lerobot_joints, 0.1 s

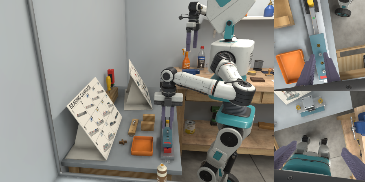R joints 140 20 -92 98 -41 98 -99, 302 -38 387, 0 0 -100, 0 -100 0, 128. L joints 107 122 -100 120 -96 99 110, 208 545 100, 0 0 -100, -93 -37 0, 24. Torso joints 386. Base. Camera -161 1408 623, 50 -80 -34, -85 -52 -2
{"right_j1.pos": 140.2, "right_j2.pos": 19.7, "right_j3.pos": -92.0, "right_j4.pos": 97.7, "right_j5.pos": -40.9, "right_j6.pos": 97.9, "right_j7.pos": -99.3, "right_grip.pos": 100, "left_j1.pos": 107.4, "left_j2.pos": 121.6, "left_j3.pos": -99.7, "left_j4.pos": 119.6, "left_j5.pos": -95.5, "left_j6.pos": 98.9, "left_j7.pos": 109.8, "left_grip.pos": 18, "t1.pos": 385.6, "forward.pos": 0.0, "left.pos": 0.0, "turn_left.pos": 0.0}

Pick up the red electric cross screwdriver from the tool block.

{"right_j1.pos": 140.3, "right_j2.pos": 19.7, "right_j3.pos": -92.0, "right_j4.pos": 97.7, "right_j5.pos": -40.9, "right_j6.pos": 97.9, "right_j7.pos": -99.3, "right_grip.pos": 100, "left_j1.pos": 106.3, "left_j2.pos": 117.3, "left_j3.pos": -96.6, "left_j4.pos": 117.9, "left_j5.pos": -93.8, "left_j6.pos": 100.1, "left_j7.pos": 95.8, "left_grip.pos": 50, "t1.pos": 385.6, "forward.pos": 0.0, "left.pos": 0.0, "turn_left.pos": 0.0}
